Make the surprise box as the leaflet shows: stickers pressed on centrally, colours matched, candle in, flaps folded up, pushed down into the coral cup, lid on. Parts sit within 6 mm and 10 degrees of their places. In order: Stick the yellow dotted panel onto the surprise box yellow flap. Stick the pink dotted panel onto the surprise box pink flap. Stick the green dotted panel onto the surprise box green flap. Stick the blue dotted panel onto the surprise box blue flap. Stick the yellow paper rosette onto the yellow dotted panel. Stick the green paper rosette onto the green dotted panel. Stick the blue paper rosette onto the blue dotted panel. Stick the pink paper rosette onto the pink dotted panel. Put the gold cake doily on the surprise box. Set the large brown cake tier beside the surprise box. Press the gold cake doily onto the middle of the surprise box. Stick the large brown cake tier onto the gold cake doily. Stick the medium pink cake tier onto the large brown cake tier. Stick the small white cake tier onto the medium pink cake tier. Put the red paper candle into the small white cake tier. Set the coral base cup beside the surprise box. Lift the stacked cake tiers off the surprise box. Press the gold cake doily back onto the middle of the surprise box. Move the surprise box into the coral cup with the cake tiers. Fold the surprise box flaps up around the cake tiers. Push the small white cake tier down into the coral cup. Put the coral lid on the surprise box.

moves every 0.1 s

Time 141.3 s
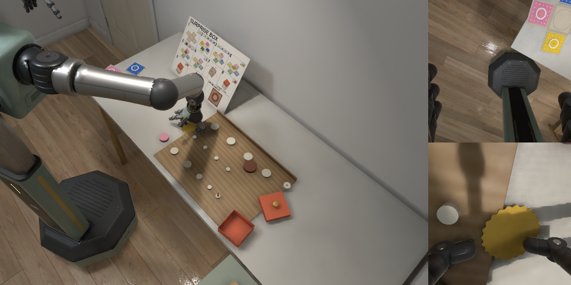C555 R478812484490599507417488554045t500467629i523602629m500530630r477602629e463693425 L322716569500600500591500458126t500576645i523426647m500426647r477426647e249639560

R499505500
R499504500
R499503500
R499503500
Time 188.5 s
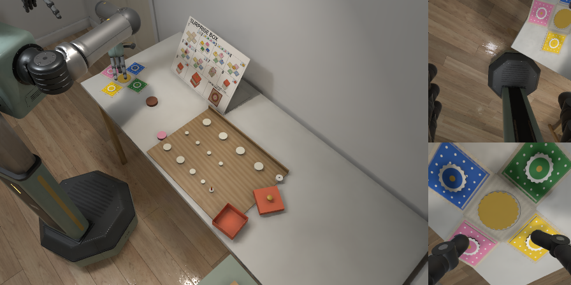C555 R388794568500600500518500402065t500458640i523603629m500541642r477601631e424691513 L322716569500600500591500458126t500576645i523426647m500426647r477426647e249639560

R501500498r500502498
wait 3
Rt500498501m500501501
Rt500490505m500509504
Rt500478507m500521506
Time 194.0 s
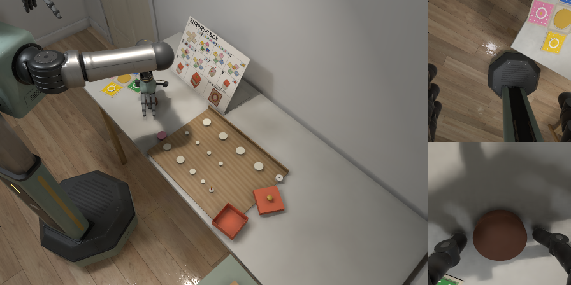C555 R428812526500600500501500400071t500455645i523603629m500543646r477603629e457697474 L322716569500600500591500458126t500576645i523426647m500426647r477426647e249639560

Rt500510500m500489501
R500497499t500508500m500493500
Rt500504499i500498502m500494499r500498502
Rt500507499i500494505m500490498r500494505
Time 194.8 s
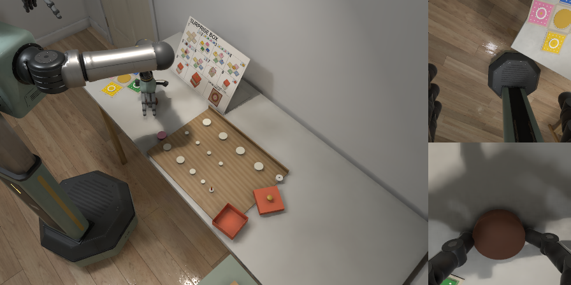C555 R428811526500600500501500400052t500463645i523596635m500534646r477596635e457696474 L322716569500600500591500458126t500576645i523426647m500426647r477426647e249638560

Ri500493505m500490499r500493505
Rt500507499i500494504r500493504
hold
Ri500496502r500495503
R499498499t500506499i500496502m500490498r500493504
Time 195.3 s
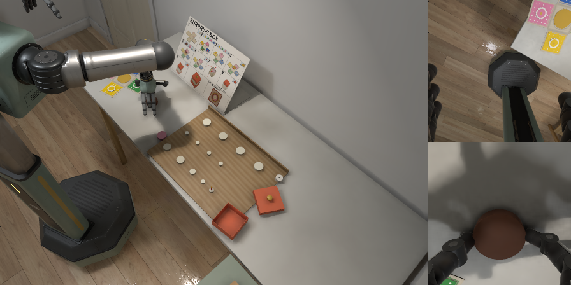C555 R428811526500600500501500400052t500464645i523588640m500534647r477587640e457696474 L322716569500600500591500458126t500576645i523426647m500426647r477426647e249638560

R499488499t500505499m500492498
R498477501i500497501m500493499r500498501
R493466506500498500500t500504500e500480506
R485461514500495500500i500500499m500494499r500503498e496479514
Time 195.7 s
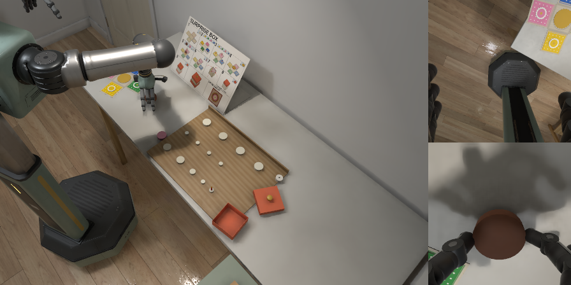C555 R427803527500600500502500400052t500464645i523584642m500534647r477583643e458691473 L322716569500600500591500458126t500576645i523426647m500426647r477426647e249639560

R472469528500492500500i500503498r500504498e486488531
R460484539499490500500i500504498r500504497e475496547
R455495544499489500500i500504498r500504498e467501553
R455498545500488500500i500503499m500495499r500503498e463503551
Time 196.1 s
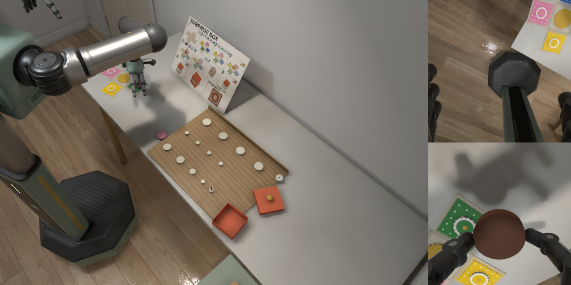C555 R412794543500600499517499401053t500463645i523587640m500534647r477587641e448688490 L322716569500600500591500458126t500576645i523426647m500426647r477426647e249639560

R455501544500488500500t500504499i500502499r500503498e458503549
R457505540500489500500i500502499
R463510536501491500500
R471516528501494500500r500501499
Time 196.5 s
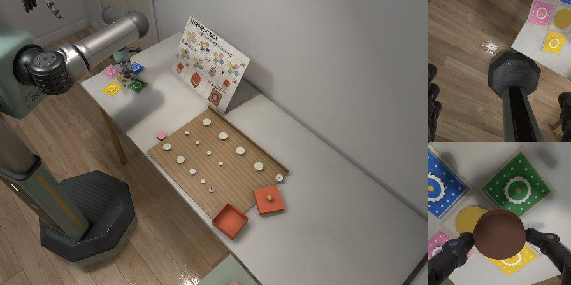C555 R394797562500600499533499405053t500464645i523589639m500534646r477589639e430690509 L322716569500600500591500458126t500576645i523426647m500426647r477426647e249639560

R479519519
R488516512501499500500
R495509505
R499503500
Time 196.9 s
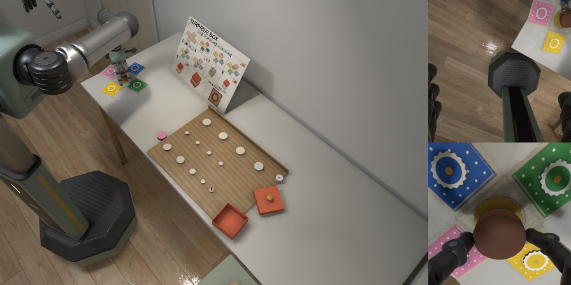C555 R387804568500600499535499407053t500464645i523589639m500534646r477590638e421695514 L322716569500600500591500458126t500576645i523426647m500426647r477426647e249639560

hold
hold
hold
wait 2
R501499499
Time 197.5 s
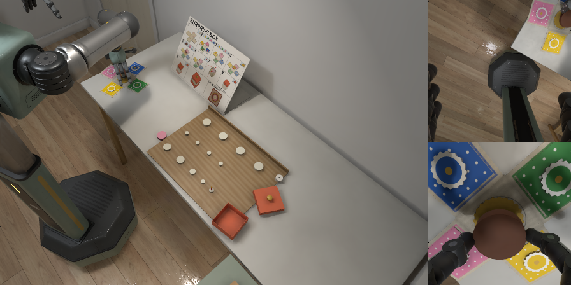C555 R387804568500600500535500406053t500464645i523589639m500534646r477590638e421695514 L322716569500600500591500458126t500576645i523426647m500426647r477426647e249639560

hold
hold
hold
R500504498500500501500
R500510497
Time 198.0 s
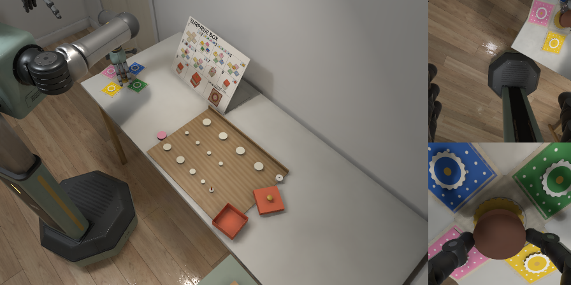C555 R388805568500600500535500406053t500464645i523590639m500534646r477590638e422696514 L322716569500600500591500458126t500576645i523426647m500426647r477426647e249639560

R500511497
R500509498
R500507499
R500505499
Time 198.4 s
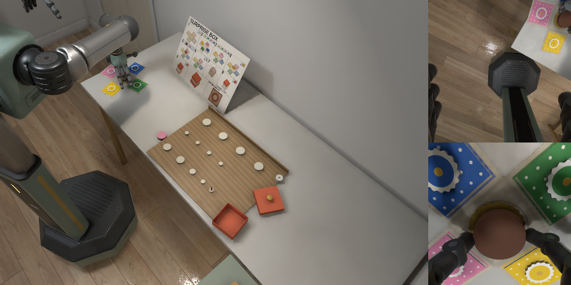C555 R388809568500600500535500407053t500464645i523590639m500534646r477590638e421699514 L322716569500600500591500458126t500576645i523426647m500426647r477426647e249639560

R500504499
R500503498
hold
hold
hold
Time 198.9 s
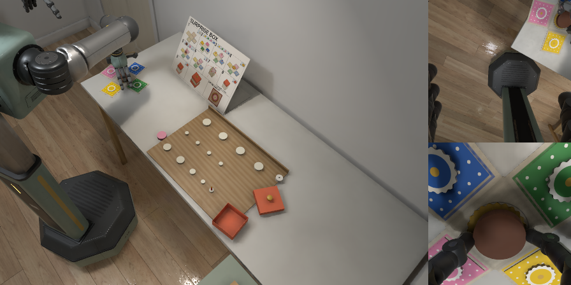C555 R388811568500600500535500406053t500464645i523590639m500534646r477590638e420700514 L322716569500600500591500458126t500576645i523426647m500426647r477426647e249639560

R500500499501500500500
R500501499
hold
R501501499
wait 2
R500500499t500502500i500501499m500496500r500501500
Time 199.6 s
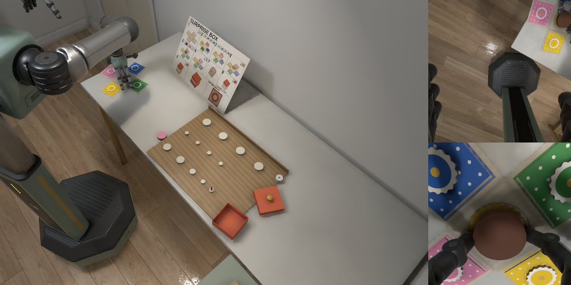C555 R387811568500600500535501406053t500464645i523590639m500535646r477590638e421700514 L322716569500600500591500458126t500576645i523426647m500426647r477426647e249639560

R501499499t500501500i500501500m500499500r500501500
R501499499501500500500t500499500i500499500m500501500r500499500
Ri500499501r500499500
Rt500499500m500501500
R500497499t500498500m500501500
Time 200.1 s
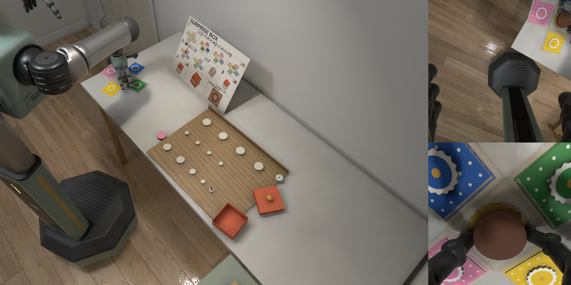C555 R388811568500600501535501406055t500463645i523590639m500536646r477590638e421700514 L322716569500600500591500458126t500576645i523426647m500426647r477426647e249639560

R500486499t500496500m500503500
R501473497500501500500t500493500i500504497m500506500r500504498
R508464485500504500500t500493500i500508494m500507500r500507495
R518462471500508500500t500494500i500510493r500508495
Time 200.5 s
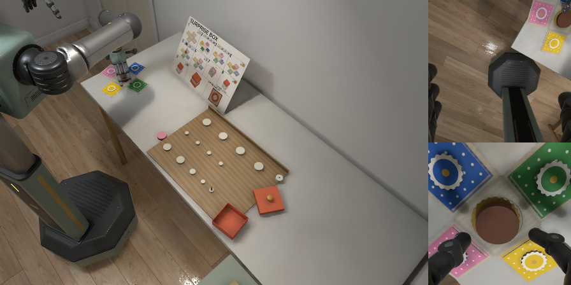C555 R389801566500600501533501406065t500458645i523592637m500541646r477593636e426694511 L322716569500600500591500458126t500576645i523426647m500426647r477426647e249639560

R528474457500515500500i500509493r500508494
R534489446499521500500i500506495r500506495
R536498441499523500500i500504497r500504497e542497455
R536500441499523500500
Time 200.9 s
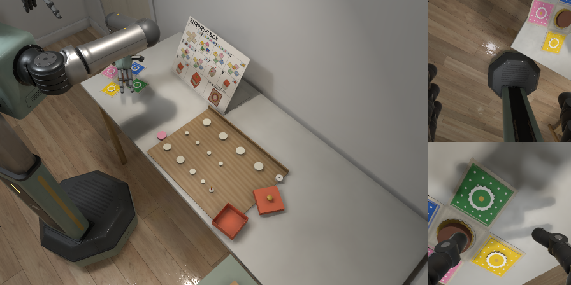C555 R402794544500600501505501400071t500455645i523601630m500543646r477601630e445690494 L322716569500600500591500458126t500576645i523426647m500426647r477426647e249639560

R536501441499524500500i500501499
R535501441500524500500
R536500441500523500500i500502498
R535500441499523500500
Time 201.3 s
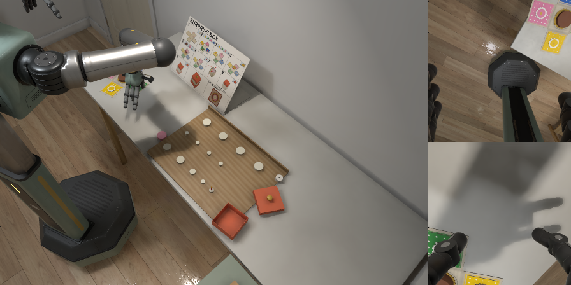C555 R418794519500600502469502405071t500455645i523600631m500544646r477602629e460690467 L322716569500600500591500458126t500576645i523426647m500426647r477426647e249639560

R535500441499524500500e516497433
R536500441499524500500e510497429
R535501443500523500500e503497428
R533505443500522500500
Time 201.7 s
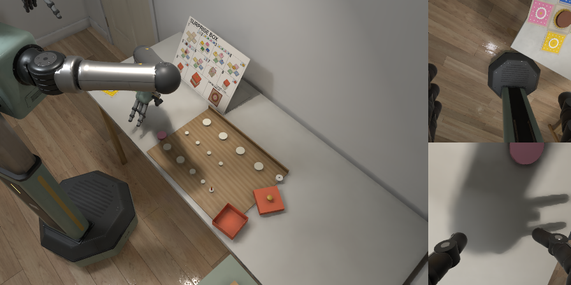C555 R433795493500600501437501422071t500455645i523601631m500544646r477602630e464689435 L322716569500600500591500458126t500576645i523426647m500426647r477426647e249639560

R529512450499516500500
R523519459499510500500
R517521472500505500500
R510519483500502500500
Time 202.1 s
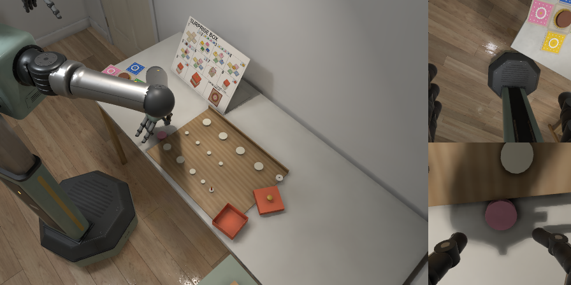C555 R444802475500600501425500434071t500455645i523601631m500544646r477602630e461690415 L322716568500600500591500458126t500576645i523426647m500426647r477426647e249639560

R504512491
hold
hold
hold
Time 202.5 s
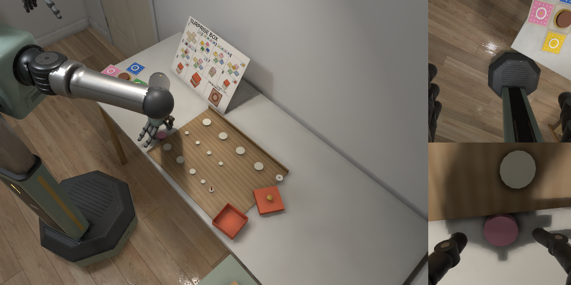C555 R445805473500600500424500435071t500455645i523601631m500544646r477602630e461690414 L322716569500600500591500458126t500576645i523426647m500426647r477426647e249639560

hold
hold
R498499501
hold
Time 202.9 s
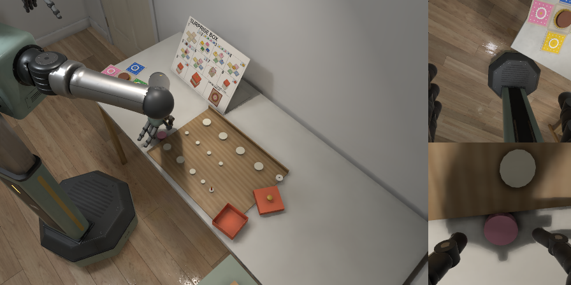C555 R445805473500600500424500435071t500455645i523601631m500544646r477602630e461690414 L322716569500600500591500458126t500576645i523426647m500426647r477426647e249639560

hold
hold
R497505500t500504500i500502498m500496500
R495510501500500499500t500505500m500495500
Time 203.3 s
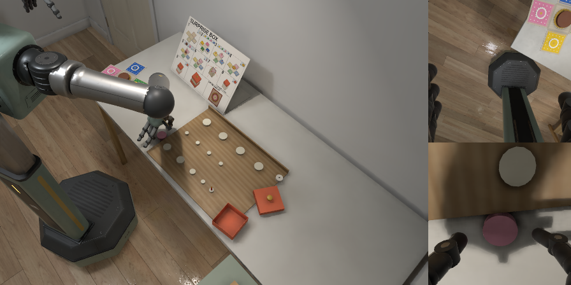C555 R444807473500600500424500435069t500456645i523601631m500542646r477602630e461691415 L322716569500600500591500458126t500576645i523426647m500426647r477426647e249639560

R496511502m500495500
R498510501t500501500i500502498m500499500
R499508500t500506500i500501499m500490499
R499505499t500501500i500502498m500499500
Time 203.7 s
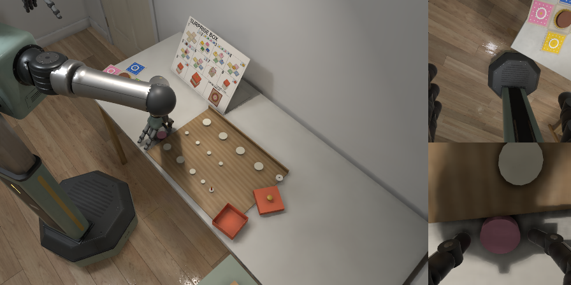C555 R444811474500600500424500435062t500459645i523600631m500538646r477602630e462692419 L322716569500600500591500458126t500576645i523426647m500426647r477426647e249639560

R498504499t500504500m500495500
R498504500t500501500i500504496m500502501
R499503500m500503501
hold
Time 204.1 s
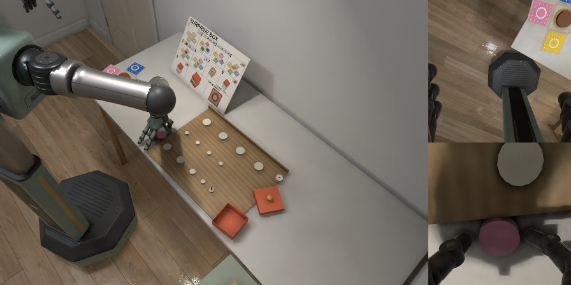C555 R444812474500600500424500435056t500460645i523600632m500535646r477602630e462692419 L322716569500600500591500458126t500576645i523426647m500426647r477426647e249639560

Rm500504501
Rm500504502
Rt500502501i500503498m500500502
R498500499t500505500m500496501
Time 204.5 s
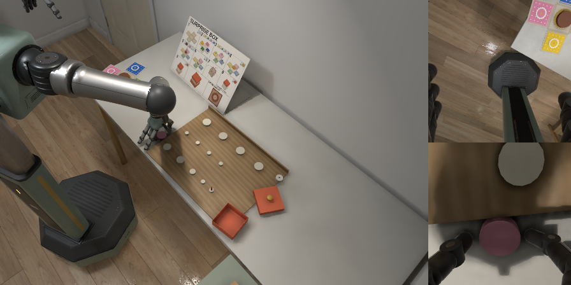C555 R444812474500600500424500435056t500461645i523601631m500535646r477602630e462692419 L322716569500600500591500458126t500576645i523426647m500426647r477426647e249639560

R499497499t500508500m500492501
Rt500511500m500490500
R499498500t500510500m500495500
Rt500505500m500495500
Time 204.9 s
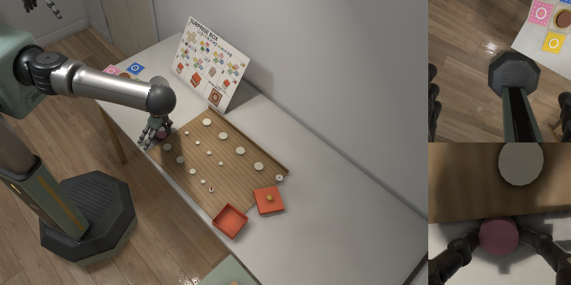C555 R444811474500600500424500435040t500470645i523602629m500528647r477602630e462692419 L322716569500600500591500458126t500576645i523426647m500426647r477426647e249639560

Rt500501499m500497499
Rt500503499i500496503m500490498r500498501
Rt500505499i500494505m500488497r500494505
Rt500506499i500494505r500494505
Rt500507499i500494505r500494505
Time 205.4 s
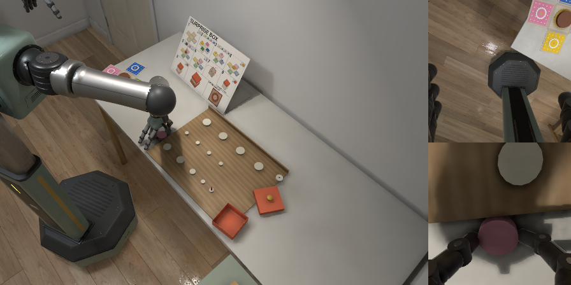C555 R444811474500600500424501435039t500469645i523598633m500526646r477598633e462692419 L322716569500600500591500458126t500576645i523426647m500426647r477426647e249639560

Ri500494505r500494505
Ri500493505r500493505
Ri500493504r500493505
Ri500493504r500495503
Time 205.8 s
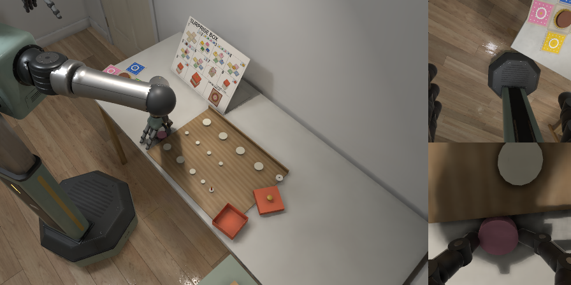C555 R444811474500600500424501435038t500470645i523590639m500526646r477591639e462692419 L322716569500600500591500458126t500576645i523426647m500426647r477426647e249639560

R499497499i500493504m500491498r500496503
R499486499t500506499i500493504m500492498r500498501
R498473502500499500500t500505499i500495503m500493499
R491464512500498499500i500499500r500503497
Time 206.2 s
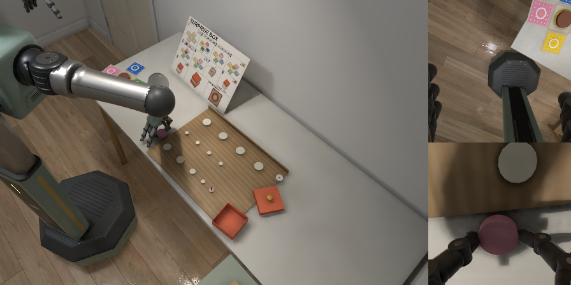C555 R444805474500600501425501434039t500470645i523583643m500526647r477586642e461691416 L323716569500600500591500458126t500576645i523426647m500426647r477426647e249639560

R483462525500495499500t500504499i500502498m500494499r500507495
R474474541499491500500i500504498r500509494e511495548
R468489552499488500500i500505498r500509494
R465496557499487500500i500504498
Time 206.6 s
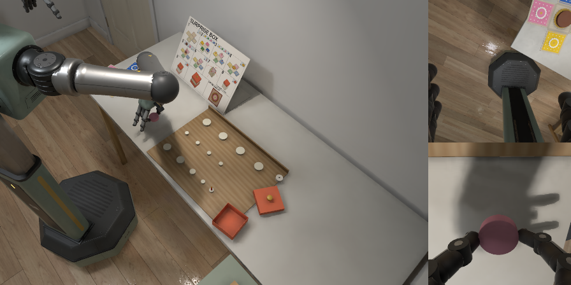C555 R436795488501600501432501427039t500470645i523585641m500527647r477588641e464689434 L322716568500600500591500458126t500576645i523426647m500426647r477426647e249639560

R463499556499487500500i500503498r500506496
R463499557500486500500
R463499556500486500500
R463498555501486500500t500503499i500502499m500494498e478500566
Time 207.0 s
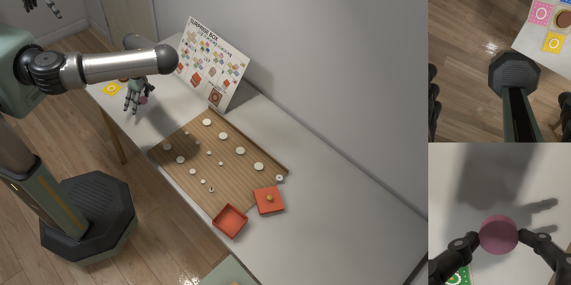C555 R419795516501600499450500413039t500470645i523589639m500527647r477594637e460691466 L322716569500600500591500458126t500576645i523426647m500426647r477426647e249639560

R463498556501486501500e473499562
R464499556500487501500
R464500556500487500500
R464500555500487500500
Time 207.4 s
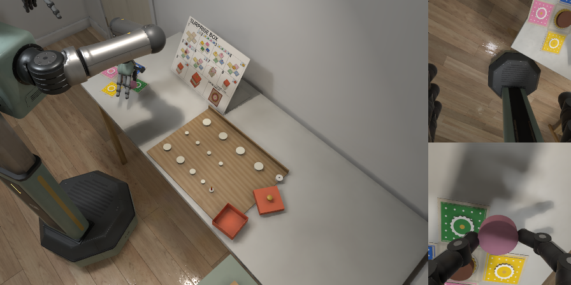C555 R405795538500600499467499406039t500469645i523590639m500526646r477594637e446691493 L322716569500600500591500458126t500576645i523426647m500426647r477426647e249639560

R466501553501488500500
R470505546501491500500
R475508537501494500500
R481511528
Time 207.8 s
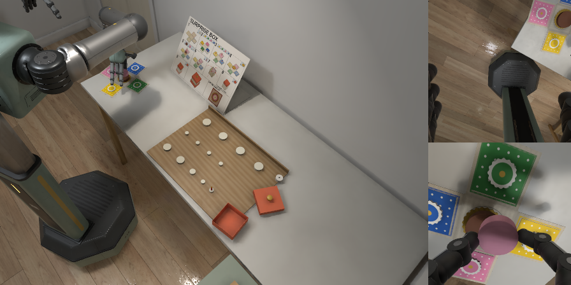C555 R390797562501600499483499401039t500469645i523590639m500526646r477594637e429694510 L322716569500600500591500458126t500576645i523426647m500426647r477426647e249639560

R488511518
R495507509
hold
hold
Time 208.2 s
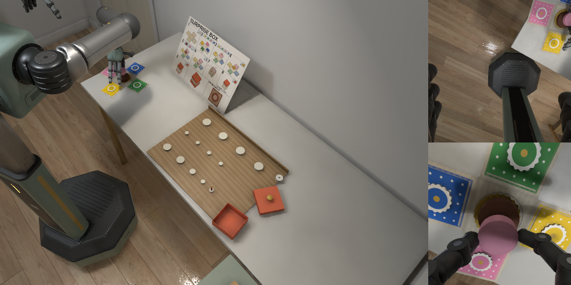C555 R387801568501600500484500401039t500469645i523590639m500526646r477594637e423696513 L322716569500600500591500458126t500576645i523426647m500426647r477426647e249639560

hold
hold
hold
R501500498
hold
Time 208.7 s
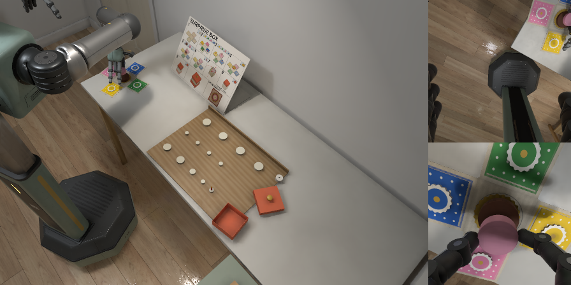C555 R387801568501600500484500401039t500469645i523590639m500526646r477594637e423696513 L322716569500600500591500458126t500576645i523426647m500426647r477426647e249639560

R501499498
hold
hold
hold
R501505499500500501500
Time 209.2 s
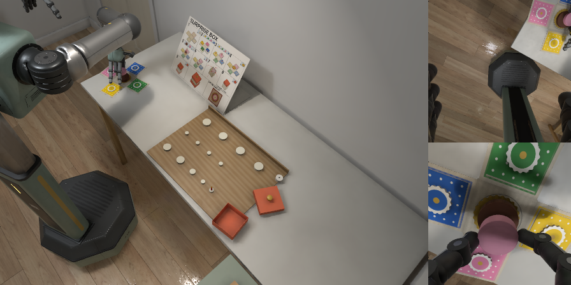C555 R387800568501600500484500401039t500469645i523590639m500526646r477594637e423696513 L322716569500600500591500458126t500576645i523426647m500426647r477426647e249639560

R501510499
R500511499
R499509499
R500507499
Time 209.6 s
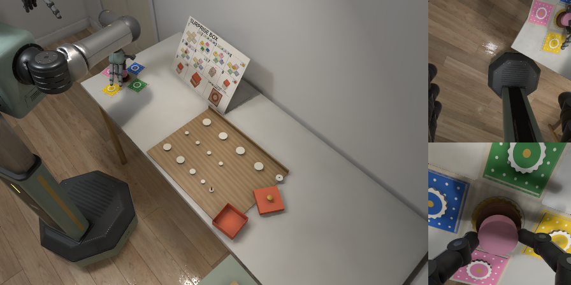C555 R387805568500600500484500401039t500469645i523590639m500526646r477594637e422699513 L322716569500600500591500458126t500576645i523426647m500426647r477426647e249639560

R500505498
R500504498
R500503499
hold
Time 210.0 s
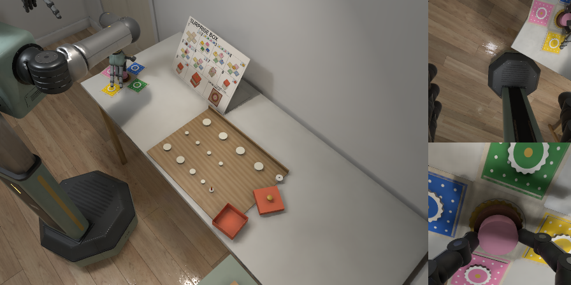C555 R387807568500600500484500401039t500469645i523590639m500526646r477594637e422700513 L322716569500600500591500458126t500576645i523426647m500426647r477426647e249639560

hold
hold
R501501498
hold
R500501499
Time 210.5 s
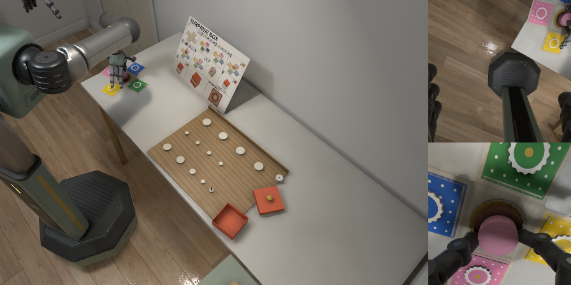C555 R387807568500600500484500401039t500469645i523590639m500526646r477594637e422700513 L322716569500600500591500458126t500576645i523426647m500426647r477426647e249639560

R500502499
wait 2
R501501498t500502500m500498500
R501500499t500501500m500500501r500501500
Rt500499500m500501500
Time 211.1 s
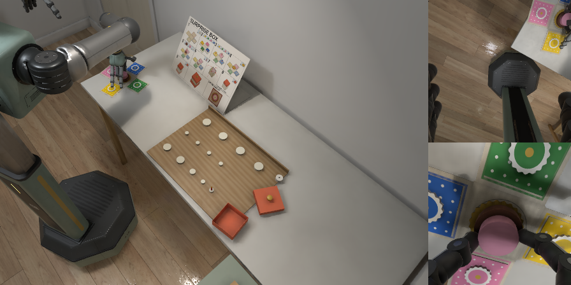C555 R387808568500600500484500401040t500469645i523590639m500527646r477594637e422700513 L322716569500600500591500458126t500576645i523426647m500426647r477426647e249639560

hold
Rt500498500m500501500r500500501
R500499498t500498500m500501500
R500493498t500495500i500501499m500506500
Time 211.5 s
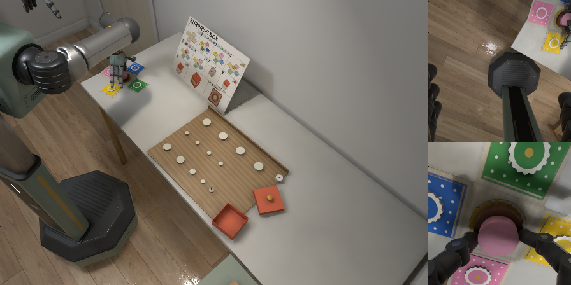C555 R387807568500600500484500401043t500468645i523590639m500528646r477594637e422700513 L322716569500600500591500458126t500576645i523426647m500426647r477426647e249639560

R500485499t500493500i500506496m500509500r500504497
R501476499i500509493r500505496
R501472498t500496500i500509493e504482501
R500473499i500507494r500505496
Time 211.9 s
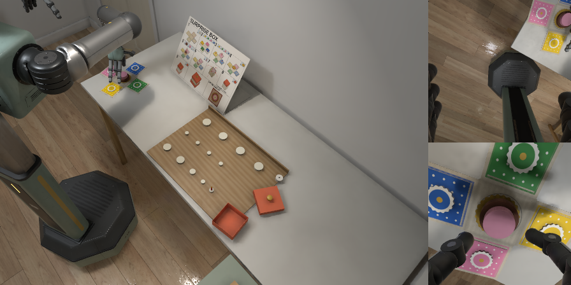C555 R388799568500600500484500401056t500462645i523598633m500536646r477597634e424695512 L322716569500600500591500458126t500576645i523426647m500426647r477426647e249639560

R500479499499500500500r500505495
R500487499
Ri500502499r500503497
Rr500502498
hold
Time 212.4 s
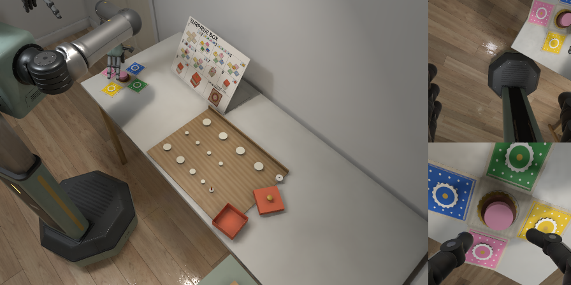C555 R387793568500600499484499401057t500462645i523603629m500537646r477598633e425691513 L322716569500600500591500458126t500576645i523426647m500426647r477426647e249639560

B500499500
B498492503
Rr500502498 B496479508
Rr500505496 B494465513
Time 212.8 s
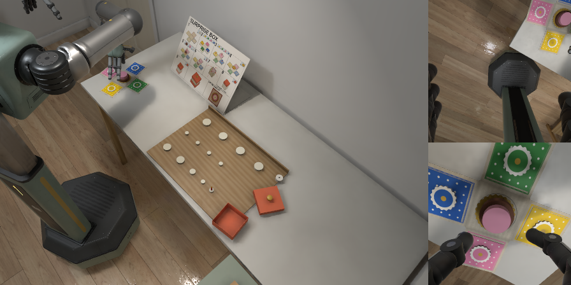C555 R389793566500600499485499401057t500462645i523603629m500537646r477597634e427691511 L323716566501600499591499459126t500576645i523426647m500426647r477426647e251639557

B492453517
B490446520
B489443521
B490444521
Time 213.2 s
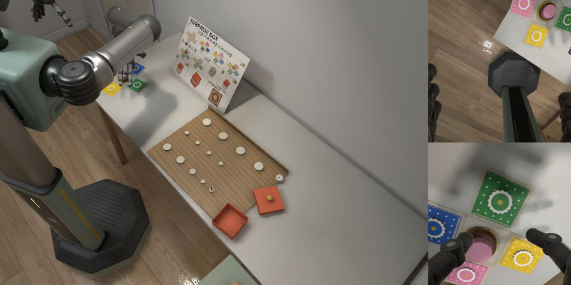C555 R402793557500600500490500400057t500462645i523603629m500537646r477601631e443691504 L337716553500600500593500464126t500576645i523426647m500426647r477426647e265639540

B492451519
B493462514
B495474509
B498489505
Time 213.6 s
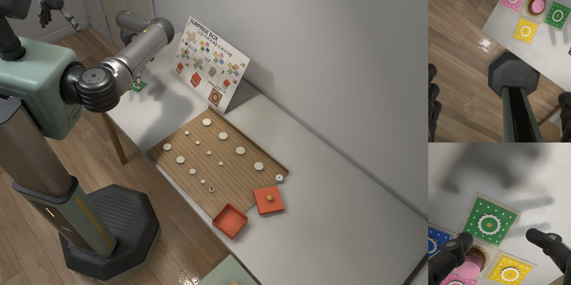C555 R413793550499600500495500400057t500462645i523603629m500537646r477601630e454691500 L348716544500600500595500468126t500576645i523426647m500426647r477426647e275639527

hold
hold
hold
hold
